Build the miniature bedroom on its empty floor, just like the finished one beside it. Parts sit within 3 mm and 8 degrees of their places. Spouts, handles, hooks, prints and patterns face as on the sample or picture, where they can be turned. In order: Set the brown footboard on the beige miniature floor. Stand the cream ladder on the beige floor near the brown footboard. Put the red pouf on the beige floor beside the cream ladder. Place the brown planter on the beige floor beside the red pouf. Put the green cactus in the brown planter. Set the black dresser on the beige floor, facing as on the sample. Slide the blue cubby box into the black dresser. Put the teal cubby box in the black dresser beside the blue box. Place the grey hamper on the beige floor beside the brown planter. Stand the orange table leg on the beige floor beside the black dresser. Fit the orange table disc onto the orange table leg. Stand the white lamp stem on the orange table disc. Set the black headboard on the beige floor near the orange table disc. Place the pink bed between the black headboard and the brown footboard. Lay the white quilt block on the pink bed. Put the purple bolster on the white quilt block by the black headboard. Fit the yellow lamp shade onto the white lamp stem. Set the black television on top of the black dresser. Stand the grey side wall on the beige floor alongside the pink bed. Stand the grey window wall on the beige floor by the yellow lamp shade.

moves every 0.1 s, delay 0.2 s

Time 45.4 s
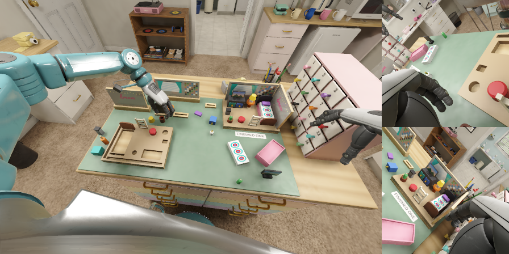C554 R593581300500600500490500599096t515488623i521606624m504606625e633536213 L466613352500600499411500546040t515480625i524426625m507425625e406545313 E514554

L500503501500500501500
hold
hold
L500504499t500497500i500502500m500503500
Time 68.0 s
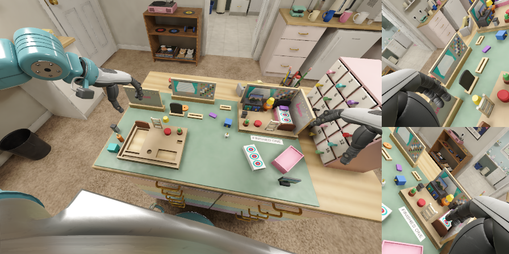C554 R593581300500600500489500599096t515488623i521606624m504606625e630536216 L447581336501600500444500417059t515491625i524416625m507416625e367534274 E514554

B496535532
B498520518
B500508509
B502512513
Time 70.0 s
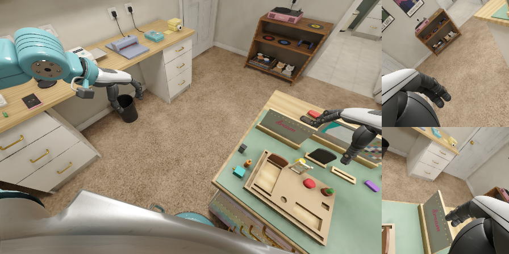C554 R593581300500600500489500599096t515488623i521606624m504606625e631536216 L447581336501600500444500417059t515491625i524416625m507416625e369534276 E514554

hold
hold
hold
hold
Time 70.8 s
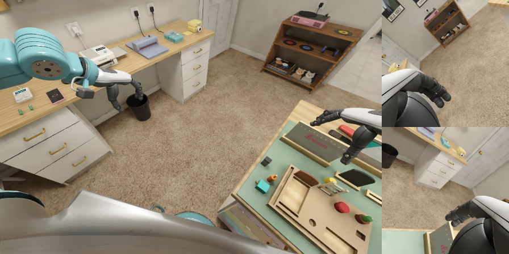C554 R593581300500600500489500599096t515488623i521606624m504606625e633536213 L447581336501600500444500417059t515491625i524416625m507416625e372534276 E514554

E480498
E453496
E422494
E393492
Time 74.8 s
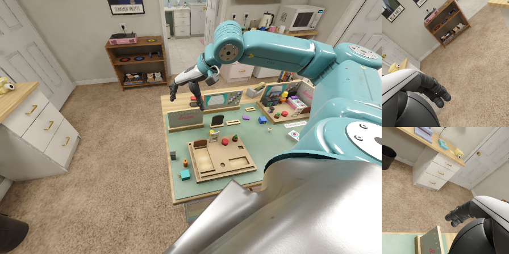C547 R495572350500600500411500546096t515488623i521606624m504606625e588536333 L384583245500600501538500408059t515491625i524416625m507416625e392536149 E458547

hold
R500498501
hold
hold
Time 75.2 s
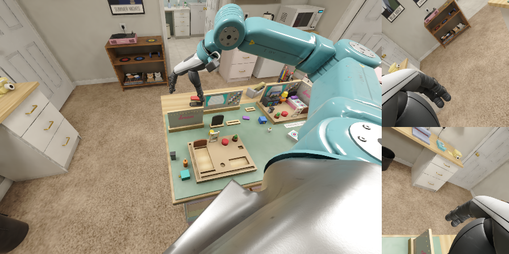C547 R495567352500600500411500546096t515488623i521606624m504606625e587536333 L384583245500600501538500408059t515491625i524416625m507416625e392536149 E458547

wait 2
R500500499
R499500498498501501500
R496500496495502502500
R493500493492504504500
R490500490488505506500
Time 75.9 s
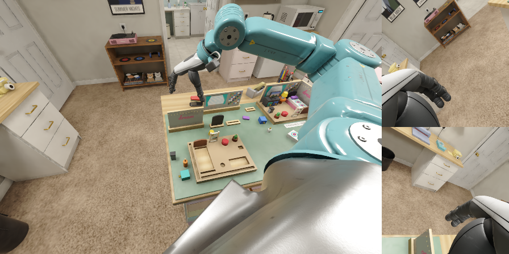C547 R494567351499600498412500547096t515488623i521606624m504606625e586536333 L384583245500600501538500408059t515491625i524416625m507416625e392536149 E458547

R488500487484507508500
R486499485480509509500
R483497484477511509500
R481494483473513510500
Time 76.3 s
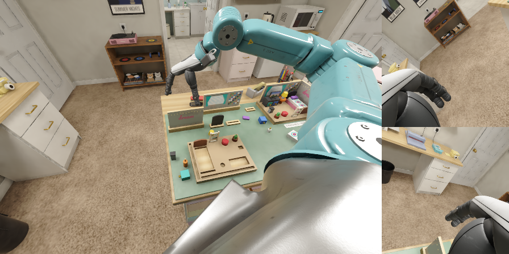C547 R489567345487596475417503556096t515488623i521606624m504606625e586536334 L384583245500600501538500408059t515491625i524416625m507416625e392536149 E458547

R479491482468515511500
R478487484464516511500
R477483487461518510500
R476479491457521509500
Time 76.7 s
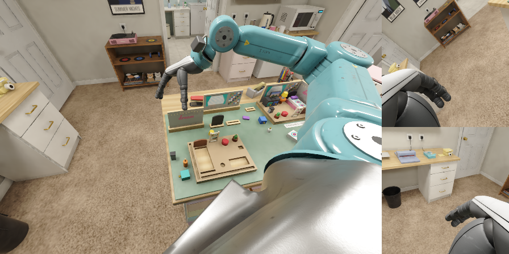C547 R479562336465572440429521567096t515488623i521606624m504606625e584537335 L384583245500600501538500408059t515491625i524416625m507416625e392536149 E458547

R476477497452522508500
R476475504448523508500
R477475513445525507500
R479477522441525505500
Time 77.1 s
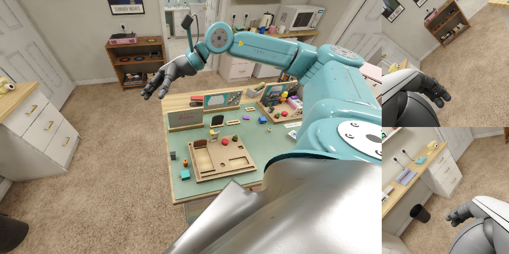C547 R469552334440525424443554562096t515488623i521606624m504606625e582539337 L384583245500600501538500408059t515491625i524416625m507416625e392536149 E458547

R482481531437525504500
R485487540434525504500
R489495547432525504500
R492502555429526505500
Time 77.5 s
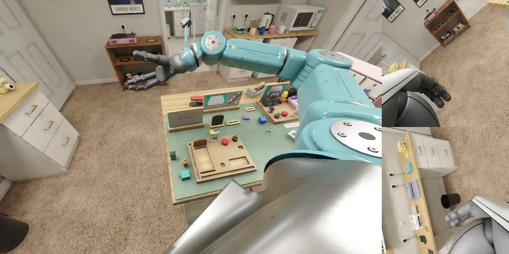C547 R459540346417463459454588514096t515488623i521606624m504606625e579542338 L384583245500600501538500408059t515491625i524416625m507416625e392536149 E458547

R496503565431528508500
R500499574440531513500
R506496577450534514500
R513502574454534513500e484497507
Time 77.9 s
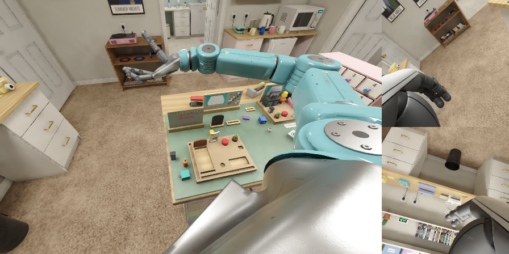C547 R457539379425456550434556451096t515488623i521606624m504606625e575545339 L384583245500600501538500408059t515491625i524416625m507416625e392536149 E458547

R519512566455534511500e485497506
R521527554454532507500e484498506
R522535539454530505500
R522541524454528503500
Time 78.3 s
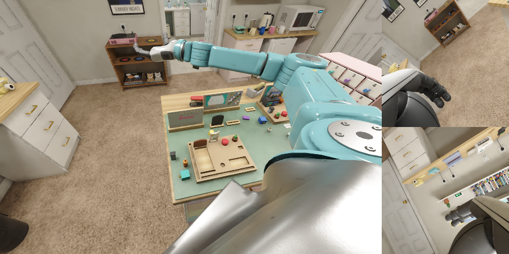C547 R464545407462492592408518464096t515488623i521606624m504606625e568544342 L384584245500600501538500408059t515491625i524416625m507416625e392536149 E458547

R525541512457526500500
R532537505462522495500
R538531501467516490500
R540525496470510489500
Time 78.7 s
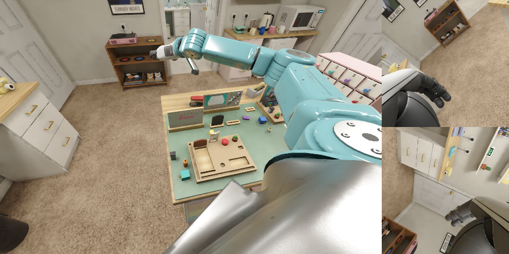C547 R476564416499552585400503498096t515488623i521606624m504606625e563541344 L384584245500600501538500408059t515491625i524416625m507416625e392536149 E458547

R535519489471506491500
R527514482471504494500e497491501
R516510475470501496500e492491502
R508505472471499499500e489494503
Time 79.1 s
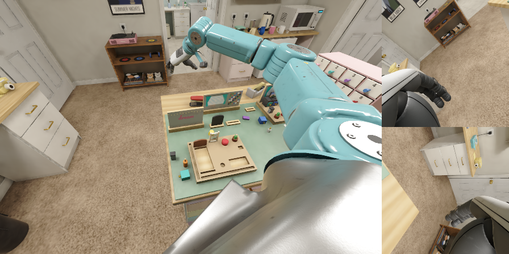C547 R492576412519582553402519507096t515488623i521606624m504606625e562538344 L384583245500600501538500408059t515491625i524416625m507416625e392536149 E458547

R502500470473497501500e488496503
R499495471475495502500e488495502
R498492473477494504500e489496502
R497489475480494505500e491497502
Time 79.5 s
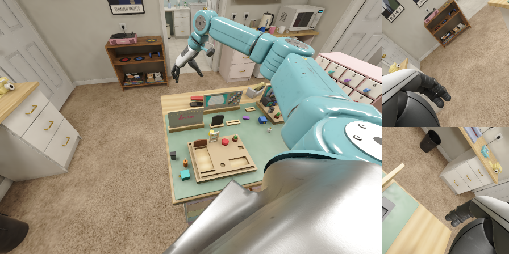C547 R495578398520597516402521496096t515488623i521606624m504606625e558536345 L384584245500600501538500408059t515491625i524416625m507416625e392536149 E458547

R497487478482494505500e491497501
R498487481485494505500e491497502
R498487484488494505500e493498501
R498488487490495504500e493499501
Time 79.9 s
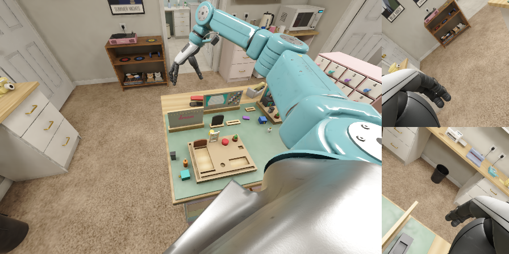C547 R494573387513599490402511482096t515488623i521606624m504606625e554535346 L384583245500600501538500408059t515491625i524416625m507416625e392536149 E458547

R499491490492496503500e494499501
R500493493494497503500e498498500
R500495496
R500498498499499501500
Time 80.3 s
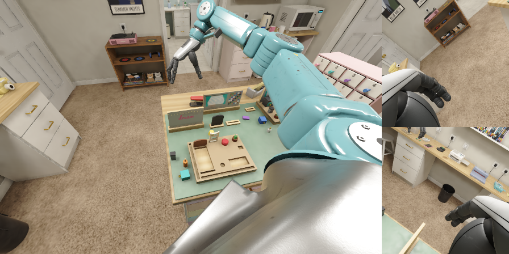C547 R493568381508597477403502474096t515488623i521606624m504606625e553534346 L384583245500600501538500408059t515491625i524416625m507416625e392536149 E458547

hold
hold
hold
hold
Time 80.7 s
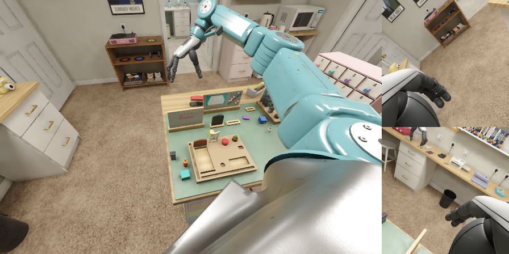C547 R493567380507597475404500473096t515488623i522606624m505606625e553534346 L384583245500600501538500408059t515491625i524416625m507416625e392536149 E458547

hold
Ri501500500m501500500
Ri502500500m502500500
hold
Ri502500500
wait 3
R501509500t500503501i500493501m500496500
R501519501499501500500t500504501i500492501m500495500
R501527501t500504501i500493501m500495500
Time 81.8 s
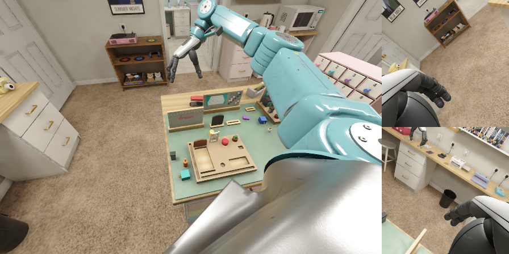C547 R494569380507597475404500473096t515489623i524601625m506604625e553534346 L384583245500600501538500408059t515491625i524416625m507416625e392536149 E458547

R500533500t500505501i500497500m500495500
R500541499t500506500m500495500
R500547500t500504501i500499500m500498500
R500548500t500513502i500494501m500494501
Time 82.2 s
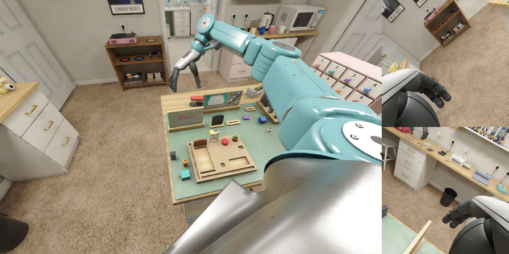C547 R494582380507596474404500473088t515495625i524596626m506599625e554541346 L384583245500600501538500408059t515491625i524416625m507416625e392536149 E458547

R500546500t500502500i500499500m500499500e496515500
R500539500t500509501i500496501m500495500
R500532500t500494498i500503499m501501499
R500525500t500495499
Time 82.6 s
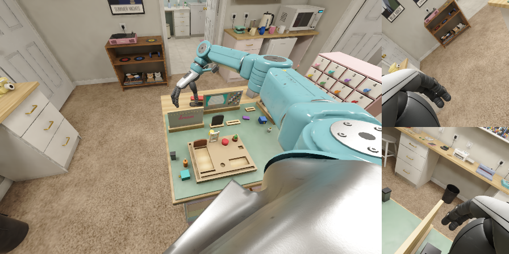C547 R494603380507596474404500473076t515503626i524593626m506594625e553548345 L384583245500600501538500408059t515491625i524416625m507416625e392536149 E458547

R500517500
R500509500m500501500
hold
hold
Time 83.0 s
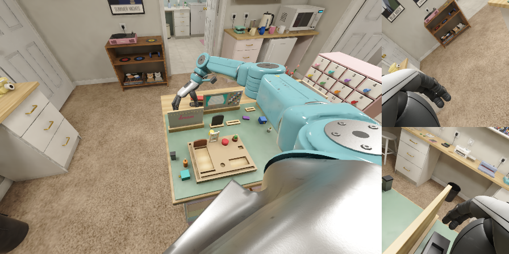C547 R494610380507596474404500473083t515498625i524596625m507596625e551552345 L384583245500600501538500408059t515491625i524416625m507416625e392536149 E458547

hold
hold
hold
R501499501
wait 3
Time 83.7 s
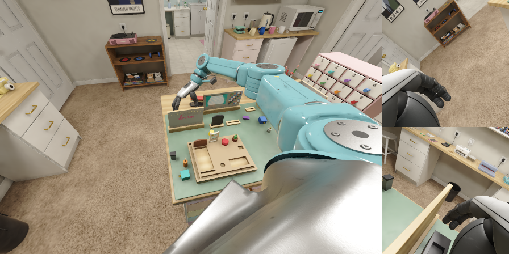C547 R494610381507596475404500473084t515497625i524596625m507596625e551552345 L384583245500600501538500408059t515491625i524416625m507416625e392536149 E458547

R500505500
R500510501501499499500
R500514501
R500516501
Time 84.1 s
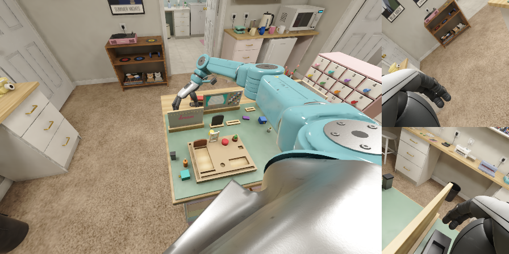C547 R494612381507597475404500473084t515497625i524596625m507596625e550552345 L384583245500600501538500408059t515491625i524416625m507416625e392536149 E458547

R500515501
R500513500
R500510500
R500507500
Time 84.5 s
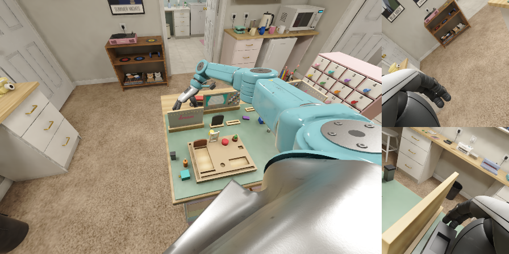C547 R494618381508597475404501473084t515497625i524596625m507596625e548555344 L384583245500600501538500408059t515491625i524416625m507416625e392536149 E458547

R500504500
hold
hold
hold
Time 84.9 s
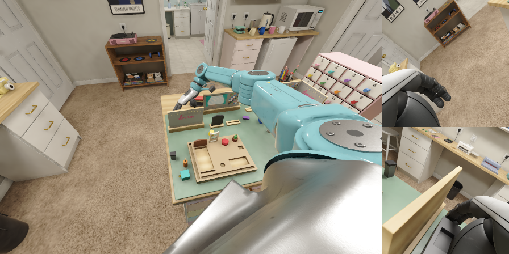C547 R494620381508597475404501473084t515497625i524596625m507596625e547556344 L384583245500600501538500408059t515491625i524416625m507416625e392536149 E458547

Rt500504500i500494500m500495500
hold
Rt500504500i500494500m500495500
Rt500504499i500494500m500495500
Ri500494500m500495500
Rt500499500i500499500m500495500
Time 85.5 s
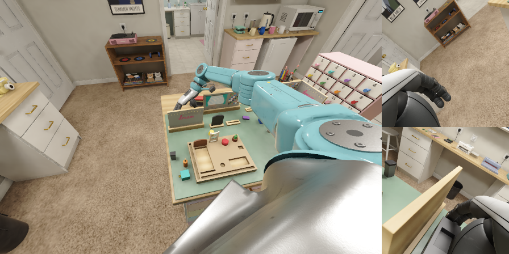C547 R494620381508597475404501473074t515502625i524590625m507591625e547556344 L384583245500600501538500408059t515491625i524416625m507416625e392536149 E458547

Rm500495500
Rt500509501i500496500m500498500
Rt500517500i500493500m500497500
Rt501522499i499491500m500495499
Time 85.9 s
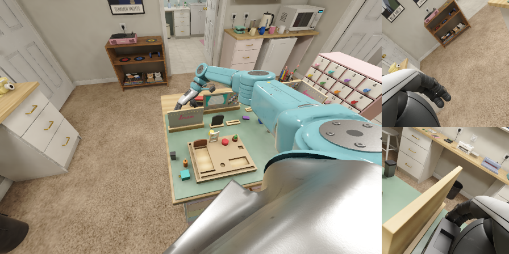C547 R494620381508597476404501473072t515500624i524588625m506587625e547556344 L384583245500600501538500408059t515491625i524416625m507416625e392536149 E458547

R500497500m500493499
R500491500t501518500i499490500m500492499
R500483500
R500476500
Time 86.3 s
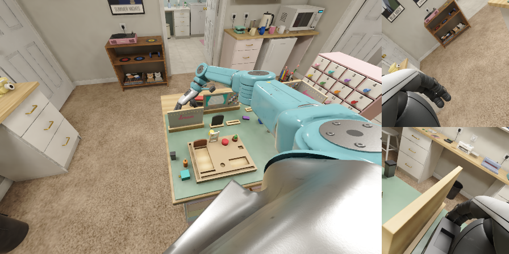C547 R494619381508597475404501473069t515504624i524588625m507588625e548556344 L384583245500600501538500408059t515491625i524416625m507416625e392536149 E458547

R500468500
R501460499e512480502
R504454498e514477502
R508449497e515477501
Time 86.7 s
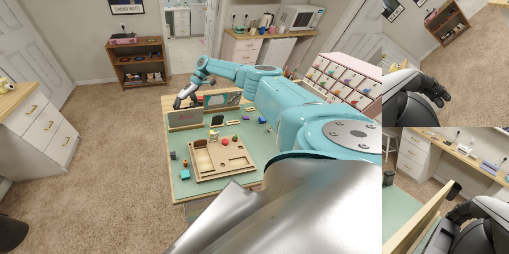C547 R494607381508597476404501473069t515504624i524588625m507588625e552549345 L384583245500600501538500408059t515491625i524416625m507416625e392536149 E458547

R513448496
R520449493
R529457489499501500500
R538468485
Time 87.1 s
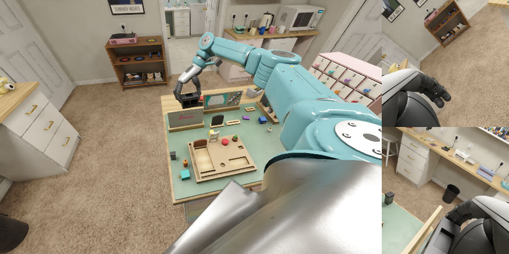C547 R498586379508597476404501473069t515504624i524588625m507588625e561541345 L384583245500600501538500408059t515491625i524416625m507416625e392536149 E458547

R544481481
R547491477500501500500
R547498472
R544500467
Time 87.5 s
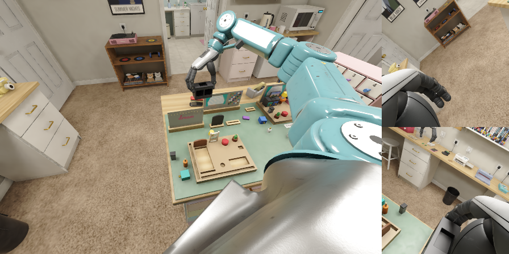C547 R518574371507597476403501474069t515504624i524588625m507588625e580538338 L384583245501600501538500408059t515491625i524416625m507416625e392536149 E458547

R539501462499501500500
R534503457
R529506454499501500500e538497459
R524511452e532500459
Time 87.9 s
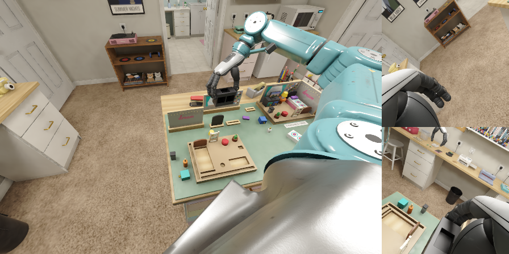C547 R535574355507597476403501476069t515504624i524588625m507588625e599537323 L384583245501600501538500408059t515491625i524416625m507416625e392536149 E458547

R518518452499501500500
R514524453
R510532457
R507539464
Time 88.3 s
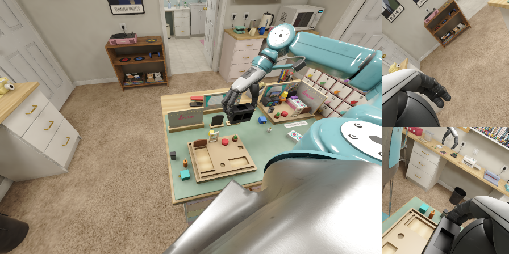C547 R543580337507597476403501477069t515504624i524588625m507588625e612536305 L384584245500600501538500408059t515491625i524416625m507416625e392536149 E458547

R506543472500501500500
R504543481e504502489
R502540488
R501534494
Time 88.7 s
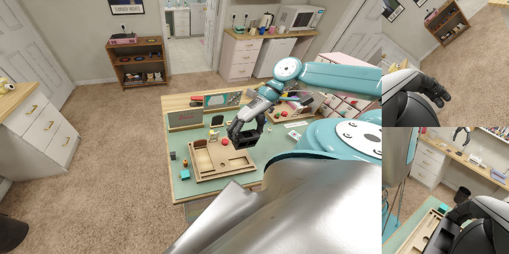C547 R546599322507597475402501478069t515504624i524588625m507588625e616535296 L384583245500600501538500408059t515491625i524416625m507416625e392536149 E458547

R501527498
R501519499
R500511500
R500505500t502517499m499492499
